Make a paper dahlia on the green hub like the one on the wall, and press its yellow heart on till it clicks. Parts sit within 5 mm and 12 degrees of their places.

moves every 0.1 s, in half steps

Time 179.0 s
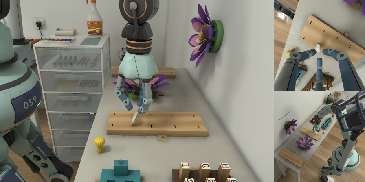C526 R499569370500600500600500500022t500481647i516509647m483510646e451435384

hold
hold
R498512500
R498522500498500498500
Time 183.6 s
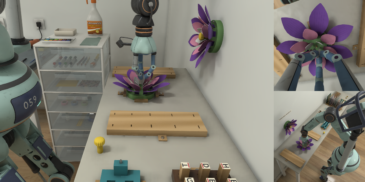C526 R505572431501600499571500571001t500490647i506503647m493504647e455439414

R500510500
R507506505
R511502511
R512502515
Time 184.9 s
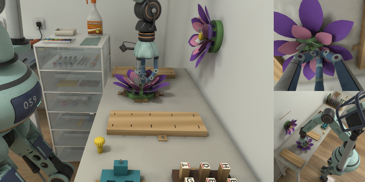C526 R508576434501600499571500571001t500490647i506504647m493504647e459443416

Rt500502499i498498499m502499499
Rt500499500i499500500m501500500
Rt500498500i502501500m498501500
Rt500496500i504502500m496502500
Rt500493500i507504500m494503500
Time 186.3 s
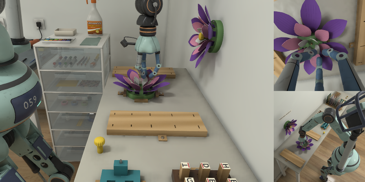C526 R509571435502600499571500571016t500484647i515509647m486508647e457441416

R496464484498498500500t500488500i509505500m490506500
R485476460498496500500t500487500i511506500m489507500
R475486435500494500500
R466492412500492502500i505503500m495503500
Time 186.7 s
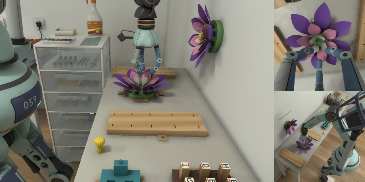C526 R506565424502600499568500573040t500472647i524514647m476514647e451434409

R462498400500492502500
R460500396500490500500
R460500396500490500500
R462500398498490502500
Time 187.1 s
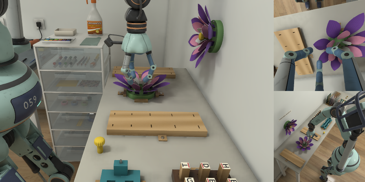C526 R498565405502600500563499577042t500471647i525515647m475515647e447431401

R462500396498492502500
R462500396500492500500
R460500396500490500500
R460500396498490502500
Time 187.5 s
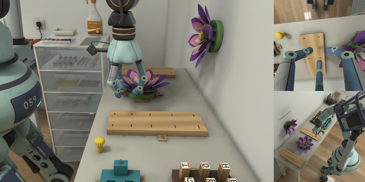C526 R489565382501600501558499582042t500471647i525515647m475515647e443428390

R462500398498490502500
R462502398498490500500
R463504402498490500500
R466510412498492502500
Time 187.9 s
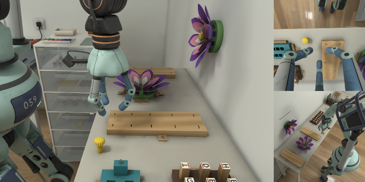C526 R481565360501600501551499586042t500471647i525515647m475515647e440428380

R473518431498494502500
R484526458
R493532479498498500500
R499536492
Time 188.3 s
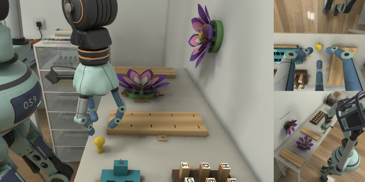C526 R477570349500600501549499587042t500471647i525515647m475515647e442431373

R500530498
hold
hold
hold
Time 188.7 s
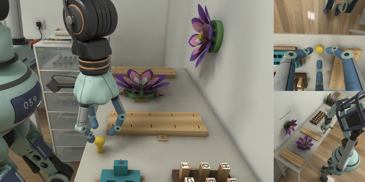C526 R477574349500600500549500587042t500471647i525515647m475515647e444434372

hold
hold
R500508502t500501500i499499500m501499500
R500516502
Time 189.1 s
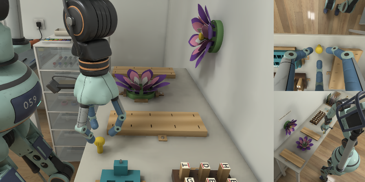C526 R477575349500600500549500587041t500472647i525514647m475514647e445434372

R500520500
R500522500t500507500i495497500m505497500
R500518500t500502499i498499499m502499499
R500514500t500506498i493496498m507496498
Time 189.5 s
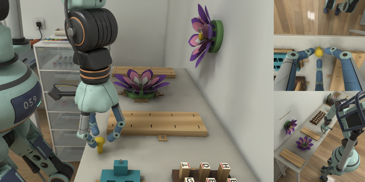C526 R477579349500600500549500587033t500476646i522512646m479512646e448437370

R500508500t500505500i496498500m504498500
R500504500t500504501
R500502500t500503501i498499501m502499501
R500502500t500501500
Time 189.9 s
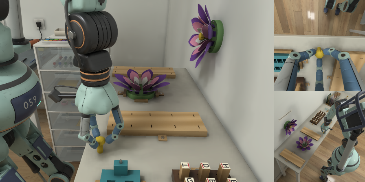C526 R477580349500600500549500587024t500481647i518510647m482510647e448438370

Rt500504498i495497498m505497498
Rt500502500i497498500m503498500
Rt500503499i496498498m504498498
R500498500t500506498i493496497m507496497
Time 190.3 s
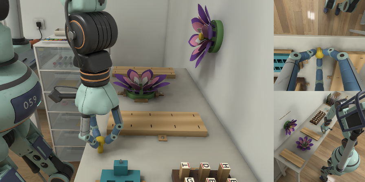C526 R477580349500600500549500587020t500482646i516509646m485509646e448438370

R500496500t500509496i490494494m510494494
R500490500
R500472500m509495495
R500454500i491495496
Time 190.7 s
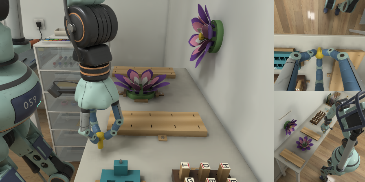C526 R477576349500600500549500587018t500483646i515509646m485509645e446436371

R498436500
R501430504
R507438521
R515454540
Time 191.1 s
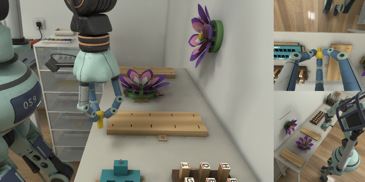C526 R478562352500600500549500587018t500483646i515509646m485509645e438427377

R525468569
R535482594
R539494608
R539498612
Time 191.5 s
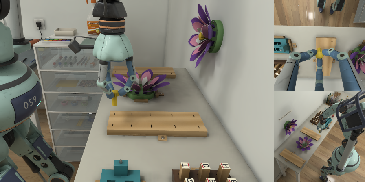C526 R485559373500600499549501587018t500483646i515509646m485509645e436425387

R539500610
R539500612
R539502614
R539502612
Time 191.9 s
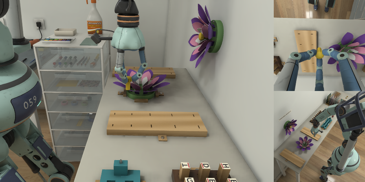C526 R493559397500600499549501587018t500483646i515509646m485509645e440426396

R541500614
R541500612
R536504606
R533510595
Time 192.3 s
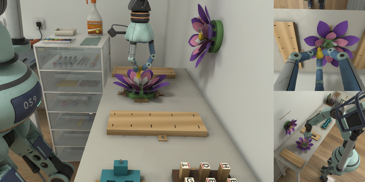C526 R502559421500600499548501587018t500483646i515509646m485509645e445430406

R526518571
R516526542
R507532519
R503534504502500500500
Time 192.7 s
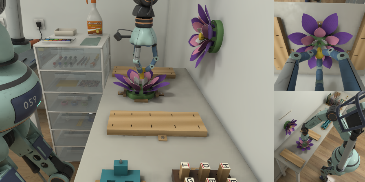C526 R505565429500600499549501587018t500483646i515509646m485509645e451435412

R502522500i490495495m508495496
hold
hold
hold
hold
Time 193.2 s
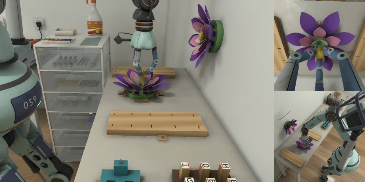C526 R505567429500600500548500587018t500483646i515509646m485509645e453436412

R498502500
R494506501
R492508503
R494510503
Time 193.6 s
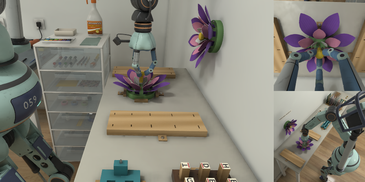C526 R504568429500600500549500587018t500483646i515509646m485509646e453436412

R496512501
R498512500
R500510500
R500510500
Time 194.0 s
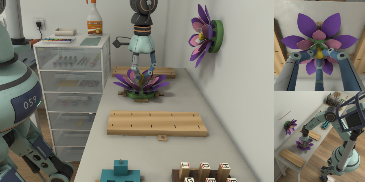C526 R503571429500600500548500587018t500483646i515509646m485509646e454438413

R500512500
R500512500
R500512500
R500510500
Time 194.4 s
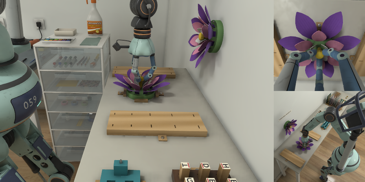C526 R503573429500600500549500587018t500483646i515509646m485509645e456439413

R500510500
R500510500
R500508500
hold
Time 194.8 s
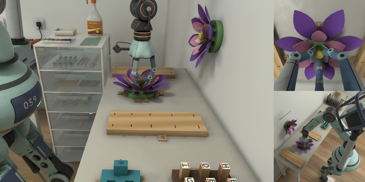C526 R504575429500600500549500587018t500483646i515509646m485509646e457440414

hold
hold
R500504500
R500506500
R500506500
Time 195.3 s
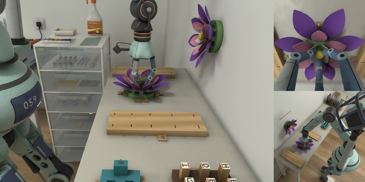C526 R504575429500600500549500587018t500483646i514509645m485508646e457441414

R500506500t500508496i493494496
R498508500
R498510500
hold
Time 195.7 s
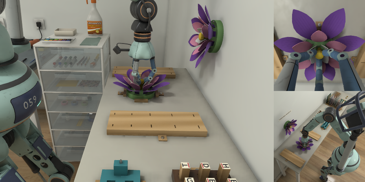C526 R504576429500600500549500587018t500483646i514509645m484508646e457441414

hold
R498504500t500510495i492492496m512495495
R498500500t500509496i492493496m511495495
Rt500503499i497497499m504498499
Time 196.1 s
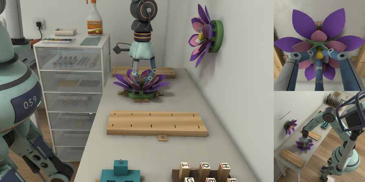C526 R504576429500600500549500587018t500484646i514509645m485509646e457441414

Rt500499500i501501500m499500500
Rt500498500i502501500m498501500
hold
Rt500499500
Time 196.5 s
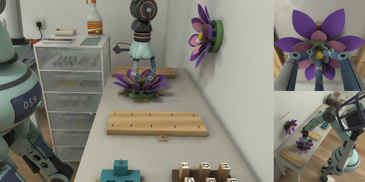C526 R504576429500600500549500587022t500481646i514511645m482509646e457441414

Ri502500500
R500496500
R500492500i503500501
R500488500
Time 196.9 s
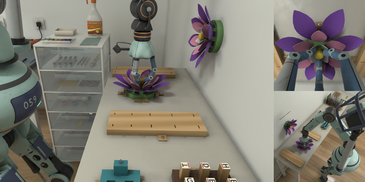C526 R503575429500600500549500587023t500481646i516511645m482510646e457440413

R500486500t500504501i500498502m503499501
R500486500
R500488500t500504501i498498501m504498501
R500492500t500505500i496498500m505498500
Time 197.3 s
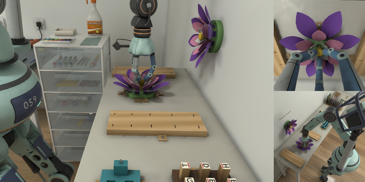C526 R503572429500600500548500587018t500485647i516509647m485509647e455438413

Rt500506500i495498500m505497500
Rt500506500i495498500m505497500
Rt500506500i495497500m505497500
Rt500506500i495497500m505497500
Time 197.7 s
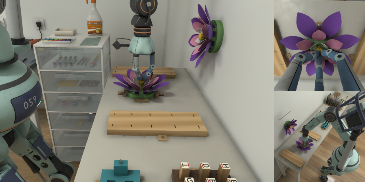C526 R503571429500600500548500587005t500492647i511507647m490506647e455438413

R500502500i495497500m506497500
Ri495497499m505497499
R500502500t500503498i497498498m504497498
R500506500t500505497i495497497m506496496
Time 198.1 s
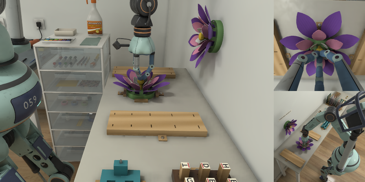C526 R504572429500600500548500587000t500494648i508505647m493504648e455438413

R500510500t500506497i495497497m506496496
R498514500t500508496i491495495m509494494
R498518500t500514492i484490490m517490489
R498520500t500518489i479487485m523487484
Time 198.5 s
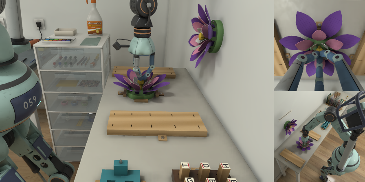C526 R504572429500600500549500587000t500494647i507505647m493504647e455439413

R498524500
Rm522487484
hold
hold
R498512500
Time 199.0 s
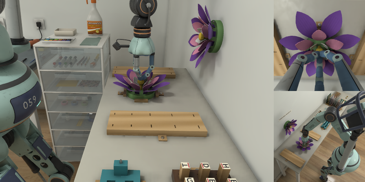C526 R504572429500600500549500587000t500495647i506504646m494504647e455439413

R498500500t500517490i480488486m520487485
R498480500t500505495i491494492m510494492
R498456500t500485499i511506499m489506499
R496430499t500473501i525514501m475514501
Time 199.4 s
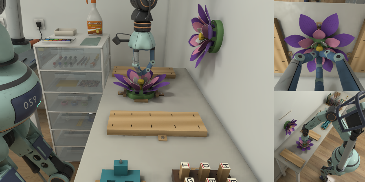C526 R503566429500600500548500587007t500488645i510506644m491505645e452436412

R490416499t500471501i526515502m474515501
R468412500t500480500m481511501
R446418501
R432426501t500497500
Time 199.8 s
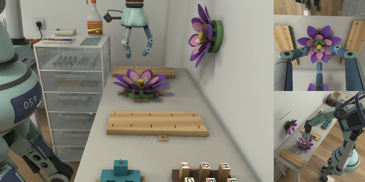C526 R493545429500600500548500587059t500462646i533519647m468519647e433422408

R428440502
R444458501
R464474501
R482488500
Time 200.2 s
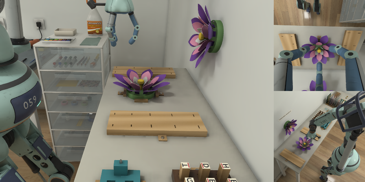C526 R484538429500600500548500587060t500462647i533519647m467519647e423418405

hold
hold
hold
hold
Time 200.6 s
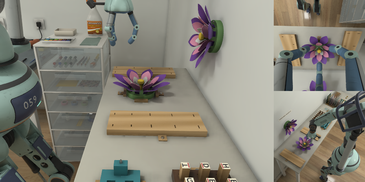C526 R484538429500600500548500587060t500462647i533519647m467519647e423418405

hold
hold
hold
hold
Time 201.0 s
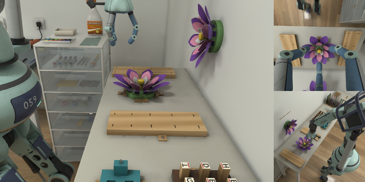C526 R484538429500600500548500587060t500462647i533519647m467519647e423418405

hold
hold
hold
hold
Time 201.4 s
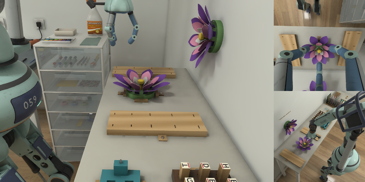C526 R484538429500600500548500587060t500462647i533519647m467519647e423418405

done
